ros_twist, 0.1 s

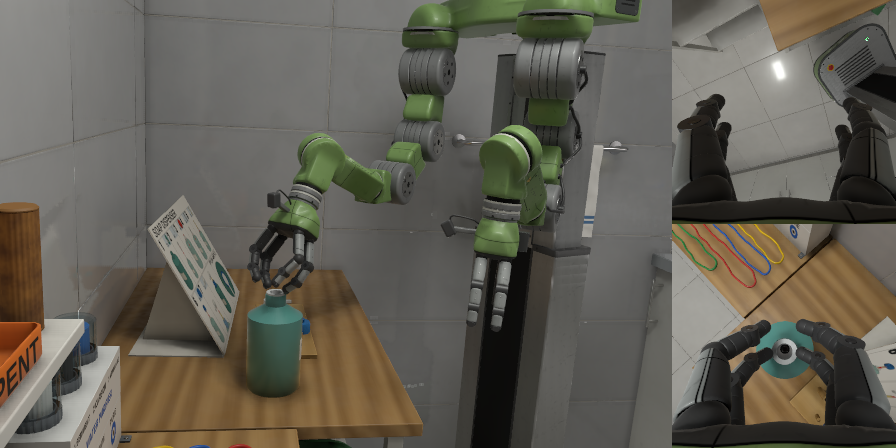R 593 104 987, 46 26 -85, 48 -88 0, 27, tips 19 -22 147, 18 21 147, -18 22 147, -18 -22 147. L 318 352 986, 8 0 -100, -67 -74 -6, 126, tips 18 74 147, 18 -74 147, -18 -74 147, -18 74 147. Base. Camera 991 1092 1308, -46 -87 -20, -89 46 5

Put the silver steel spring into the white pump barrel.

right_twist: {linear: {x: -0.006, y: -0.026, z: 0.100}, angular: {x: 0.00, y: 0.01, z: -0.13}}
right_gripper: {position: 0.027}
right_thumb: {thumb_x: 0.000, thumb_y: 0.000, thumb_z: 0.000}
right_index: {index_x: 0.000, index_y: 0.000, index_z: 0.000}
right_middle: {middle_x: 0.000, middle_y: 0.000, middle_z: 0.000}
right_ring: {ring_x: 0.000, ring_y: 0.000, ring_z: 0.000}
left_twist: {linear: {x: 0.000, y: 0.000, z: 0.000}, angular: {x: 0.00, y: 0.00, z: 0.00}}
left_gripper: {position: 0.126}
left_thumb: {thumb_x: 0.000, thumb_y: 0.000, thumb_z: 0.000}
left_index: {index_x: 0.000, index_y: 0.000, index_z: 0.000}
left_middle: {middle_x: 0.000, middle_y: 0.000, middle_z: 0.000}
left_ring: {ring_x: 0.000, ring_y: 0.000, ring_z: 0.000}
cmd_vel: {linear: {x: 0.000, y: 0.000}, angular: {z: 0.00}}
